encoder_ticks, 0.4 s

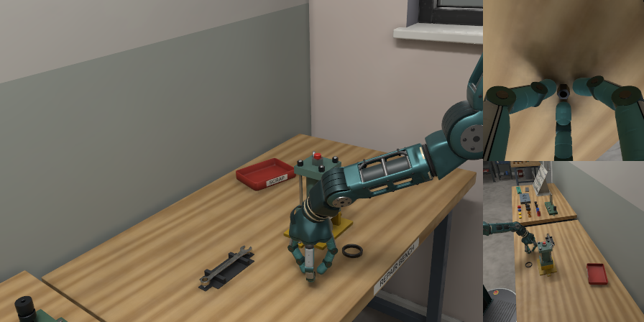R joints -59 12 58 -32 -39 -129, 315 323 18, 0 0 -100, -88 -47 0, 23, tips 0 -18 152, 18 10 152, -17 10 153. Torso joints 845. Base. Camera -562 748 729, 87 -28 -41, -33 -94 -7
1373,2180,2709,1680,1610,583,23,0,-18,152,18,10,152,-17,10,153,845,0,0,2048

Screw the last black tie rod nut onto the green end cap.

1373,2184,2694,1671,1620,593,8,0,-10,152,12,7,152,-9,5,153,845,0,0,2048
